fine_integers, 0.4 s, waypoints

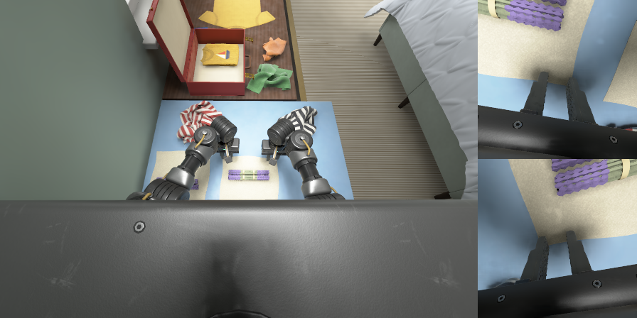R 465 -148 823, -5 0 -100, 4 100 0, 26. L 475 53 824, -5 0 -100, 5 100 0, 26. Base. Head 0 66. Camera 109 0 1618, 41 0 -91, 0 -100 0
46507,-14812,82323,-634,-30940,18,2556,47548,5318,82360,-698,-30922,5,2581,0,0,0,-15,11529

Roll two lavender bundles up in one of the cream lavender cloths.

46653,-14916,81189,-644,-30947,17,2556,47713,5285,81145,-694,-30934,11,2581,-9,0,1,-23,11528
